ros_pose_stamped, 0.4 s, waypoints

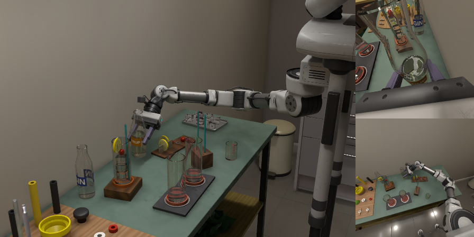R 805 233 957, -1 82 -57, 100 6 6, 56. Base. Camera -78 1536 1701, 44 -81 -39, -88 -47 -1
pose: {position: {x: 0.8052, y: 0.2333, z: 0.9565}, orientation: {x: -0.599, y: -0.654, z: -0.336, w: 0.316}}
gripper: {position: 0.0565}
base: {forward: 0.0000, left: 0.0000, turn_left: 0.000}

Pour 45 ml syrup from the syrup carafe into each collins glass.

pose: {position: {x: 0.7599, y: 0.2330, z: 0.9700}, orientation: {x: -0.530, y: -0.755, z: -0.314, w: 0.227}}
gripper: {position: 0.0465}
base: {forward: 0.0000, left: 0.0001, turn_left: 0.000}
